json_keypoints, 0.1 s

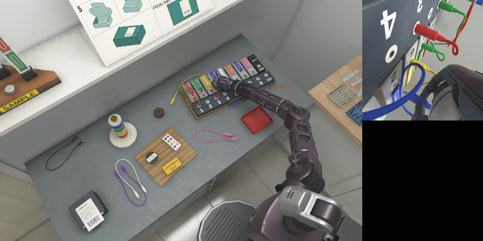R 616 -493 92, 72 -58 -37, 62 78 0, 0, tips 15 29 90, 16 47 92, 6 37 53, -8 36 47, -19 35 43. Base. Camera 248 232 1261, 28 -32 -91, -77 -64 -2
{"arm": {"points": [529.1, -423.2, 137.3, 609.7, -500.5, 92.4, 622.3, -484.8, 92.4], "thumb": [15.1, 29.4, 90.0], "index": [15.7, 46.8, 91.5], "middle": [5.7, 37.5, 53.1], "ring": [-8.5, 36.4, 47.1], "little": [-18.6, 35.4, 42.9]}, "base": [0.0, 0.0, 0.000]}

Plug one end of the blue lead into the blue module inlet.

{"arm": {"points": [529.3, -421.9, 134.3, 609.6, -499.6, 89.4, 622.2, -484.0, 89.4], "thumb": [18.5, 53.0, 73.7], "index": [20.7, 24.9, 72.8], "middle": [5.7, 37.2, 53.5], "ring": [-8.7, 36.4, 47.4], "little": [-17.8, 35.2, 43.0]}, "base": [-0.1, 0.1, 0.000]}
